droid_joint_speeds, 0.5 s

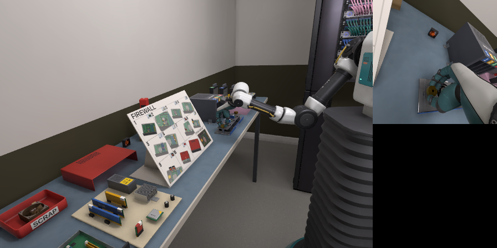R joints 30 -1 84 -26 -86 40, 568 -290 54, 0 1 -100, 72 -70 -1, 18, tips 14 30 124, 24 64 125, 6 62 125, -9 41 57, -21 41 52. Torso joints 395. Base. Camera 563 854 479, 17 -92 -34, -99 -16 -6

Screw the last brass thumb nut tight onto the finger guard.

[0.44, -0.10, -0.84, -0.41, -0.56, 1.52, 0.96, -0.004, -0.031, 0.011, 0.003, 0.018, 0.005, 0.001, 0.014, 0.005, -0.002, 0.002, -0.001, -0.001, 0.001, -0.003, 0.000, 0.000, 0.000, 0.000]
